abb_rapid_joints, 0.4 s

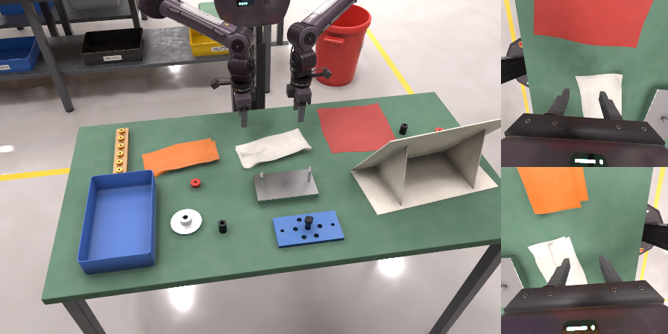R joints 102 24 -113 94 -71 9 69, 494 -97 955, 1 0 -100, -100 0 -1, 56. L joints 106 22 -119 94 -66 13 70, 499 98 956, 0 0 -100, 100 0 0, 56. Torso joints 778. Base. Camera 1621 -222 1872, -69 9 -72, 14 99 -1
T_ROB_R: MoveAbsJ [101.8,24.3,-113.3,93.9,-70.7,8.9,69.0], vmax, fine, tool0;
T_ROB_R: g_MoveTo 55.9;
T_ROB_L: MoveAbsJ [106.0,22.5,-119.1,93.7,-66.0,13.1,70.0], vmax, fine, tool0;
T_ROB_L: g_MoveTo 56.4;
Set_torso [777.9];
Set_base [0.0,0.0,0.0];

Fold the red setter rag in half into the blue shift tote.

T_ROB_R: MoveAbsJ [101.6,23.8,-113.2,93.6,-70.9,9.1,69.6], vmax, fine, tool0;
T_ROB_L: MoveAbsJ [106.0,22.9,-119.3,93.8,-65.8,13.1,69.8], vmax, fine, tool0;
Set_base [0.0,10.6,0.0];
